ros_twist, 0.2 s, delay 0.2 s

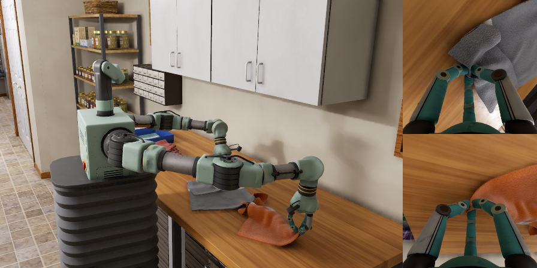R 586 -498 85, 1 10 -99, 14 98 10, 4, tips 0 -6 146, 9 7 146, -9 9 146. L 621 150 46, -3 -41 -91, -8 -91 41, 6, tips 0 10 146, 8 -5 146, -10 -9 146. Base. Camera -193 -1433 765, 38 88 -28, 92 -39 1

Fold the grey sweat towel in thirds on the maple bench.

right_twist: {linear: {x: 0.000, y: 0.002, z: 0.001}, angular: {x: 0.00, y: 0.00, z: 0.00}}
right_gripper: {position: 0.017}
right_thumb: {thumb_x: 0.000, thumb_y: 0.000, thumb_z: 0.000}
right_index: {index_x: 0.000, index_y: 0.000, index_z: 0.000}
right_middle: {middle_x: 0.000, middle_y: 0.000, middle_z: 0.000}
left_twist: {linear: {x: -0.008, y: 0.023, z: -0.001}, angular: {x: -0.01, y: 0.00, z: 0.05}}
left_gripper: {position: 0.017}
left_thumb: {thumb_x: 0.000, thumb_y: 0.000, thumb_z: 0.000}
left_index: {index_x: 0.000, index_y: 0.000, index_z: 0.000}
left_middle: {middle_x: 0.000, middle_y: 0.000, middle_z: 0.000}
cmd_vel: {linear: {x: 0.000, y: 0.000}, angular: {z: 0.00}}
